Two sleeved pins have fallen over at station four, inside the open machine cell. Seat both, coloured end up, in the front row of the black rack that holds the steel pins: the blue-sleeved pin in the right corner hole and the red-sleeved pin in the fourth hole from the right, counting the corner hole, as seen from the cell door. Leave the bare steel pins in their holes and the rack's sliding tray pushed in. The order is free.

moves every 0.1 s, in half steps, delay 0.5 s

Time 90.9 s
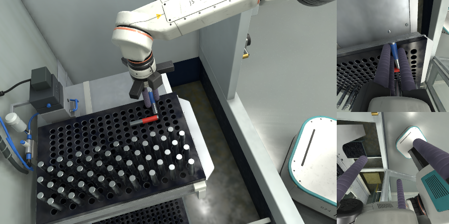C556 R601593428500600500551500586116e671531497 L474658366500600500597500525022e571573373

Le493502475
Le493502473
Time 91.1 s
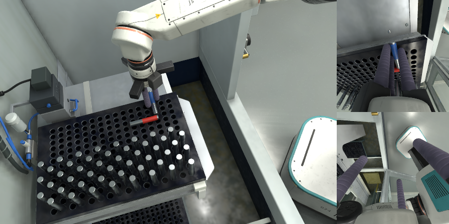C556 R601593428500600500551500586116e671531497 L474658366500600500597500525022e571571371

L504496500
L506484501
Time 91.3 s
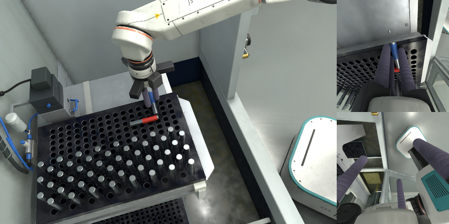C556 R601593428500600500551500586116e671531497 L474658366500600500597500525022e570570369

L512456501
L518418500
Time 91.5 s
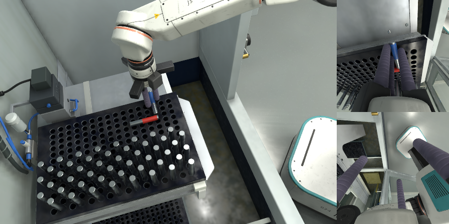C556 R601593428500600500551500586116e671531497 L474658366500600500597500525022e570569366

L522400499499494506500
L522404499498482516500
